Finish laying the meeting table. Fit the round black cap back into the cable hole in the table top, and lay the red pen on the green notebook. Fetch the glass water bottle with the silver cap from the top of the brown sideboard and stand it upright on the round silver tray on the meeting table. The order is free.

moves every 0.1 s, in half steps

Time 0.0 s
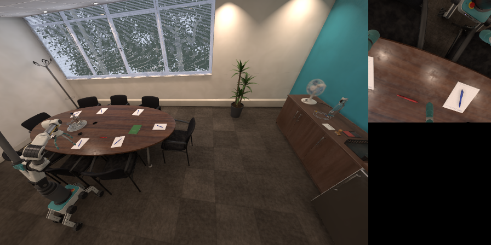C539 R144740480500600500403500522175t500404700i583548700m417548700e182671399

R496498499
B496500503
B485501512
B469501524
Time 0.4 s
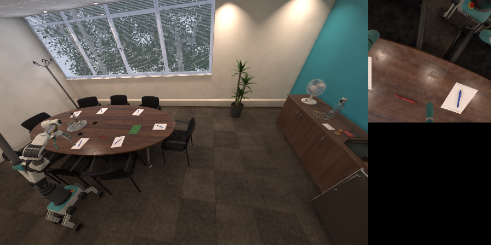C539 R142740478499600499402500520175t500404700i583548700m417548700e182671398

B454501536
B444500544
B439500548
B438500548
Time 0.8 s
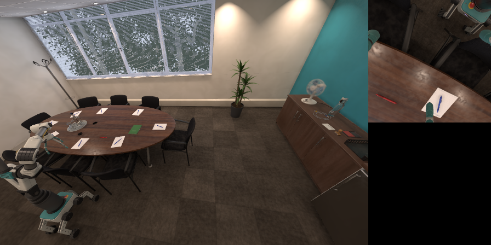C539 R126740464500600500400500508175t500404700i583548700m417548700e177671391

B442500544
R501498498 B451500538
B465500528
B480500516
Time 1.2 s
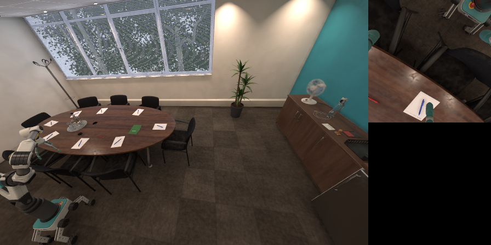C539 R116740452500600500400500498175t500404700i583548700m417548700e173672383

B494501507
B501503509
B504507518
B504511530
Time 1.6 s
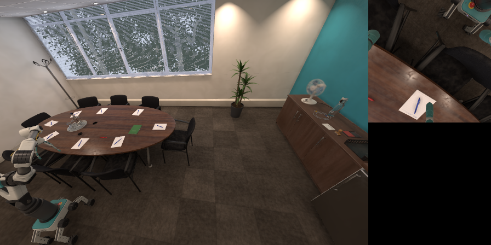C539 R112740455499600500400499494175t500404700i583548700m417548700e171671386

B505515540
B506518550
B507520559
B508522566
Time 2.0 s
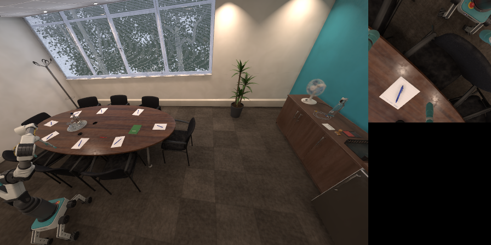C539 R089740463500600500402500480175t500404700i583548700m417548700e158671403

B508524572
B508526578
B508528582
B509529585
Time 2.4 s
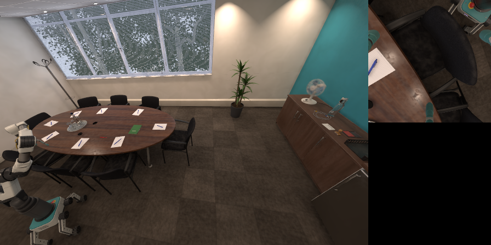C539 R054740470500600500409500459175t500404700i583548700m417548700e136671426

B509530586
B509529586
B509529584
B509527581
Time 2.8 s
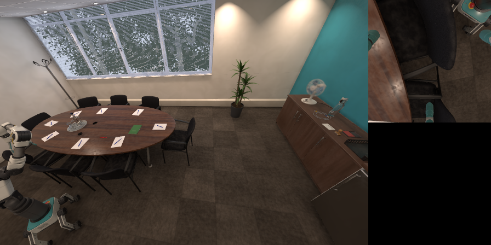C539 R014740468500600500422500438175t500404700i583548700m417548700e105671445

B508526577
B508524572
B507523565
B506520557
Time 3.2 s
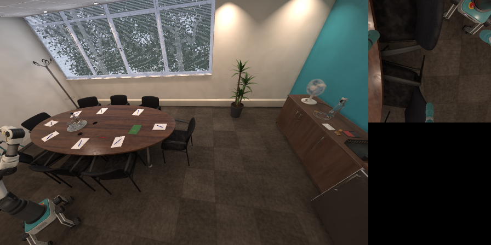C539 R000740460500600500435500424175t500404700i583548700m417548700e076671455

B505517549
B505513539
B504509529
B502506518
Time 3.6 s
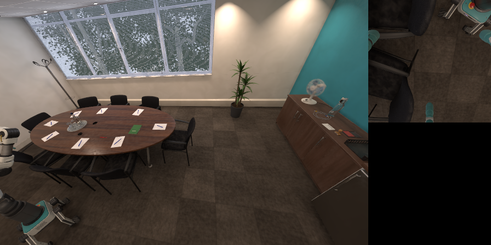C539 R000740453500600500444500417175t500404700i583548700m417548700e059672459

B501502508
hold
hold
hold
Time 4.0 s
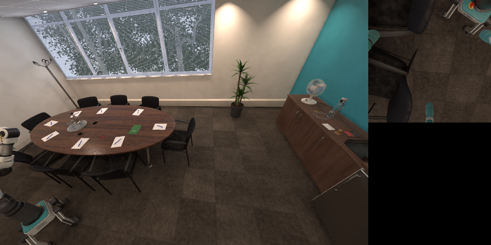C539 R000740453500600500444500417175t500404700i583548700m417548700e057672459

hold
hold
R511498518510498508500t500505500i495497500m505497500e523528518
R525500544519496513500t500511500i491495500m509495500e550548526
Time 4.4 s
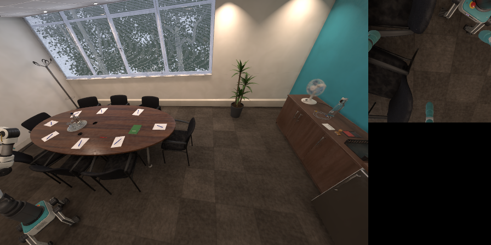C539 R000740454499600501445501417172t500407700i580546700m420546700e057672459

R543502584529492520500t500512500i490494500m510494500e579578535
R558506617537490521500t500511500i490495500m510495500e595598538
R565512638540488518500t500511500i490495500m510495500
R566518647542488514500t500511500i491495500m509495500
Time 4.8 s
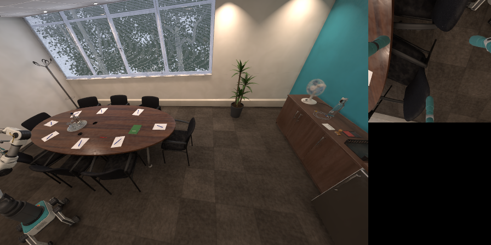C539 R000741472488598518448509415141t500423700i567539700m433539700e070684464

R565524651539490509500t500511500i491494500m509494500
R565530651539490505500t500511500i491494500m509494500
R564536653538490500500t500511500i490494500m509494500
R564540653537490496500t500511500i490495500m510495500
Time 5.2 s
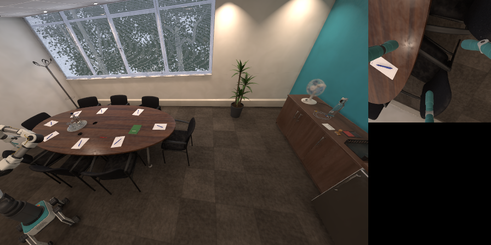C539 R000746496482592535453524415114t500437700i555532700m445532700e081704471

R563546650536492493500t500504500i495497500m505497500
R561550650535494489500t500517499i479488499m522488499
R560556647536494487500t500502500i498498500m502499500
R562560646534494486500t500513499i485492499m515492499
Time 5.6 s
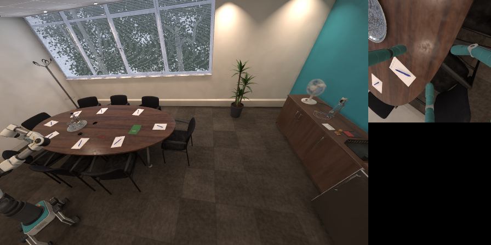C539 R000753520485585550457540419087t500448700i543524700m457525700e087718471

R562566646533494484500t500493500i508505500m491505500
R564570646531496483500m494503500
R562574646530496481500t500492500
R561578643528498480500t500498500i504502500
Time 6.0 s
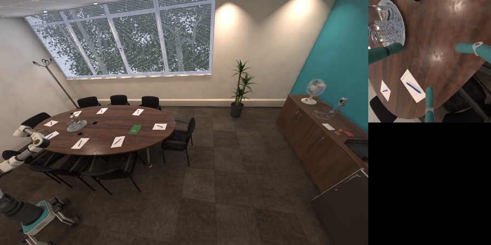C539 R001762540489578561463554424098t500444699i548528700m452528700e092718466

R562582641527498477500
R560586641527498477500
R559590638525500475500
R557592638524500474500
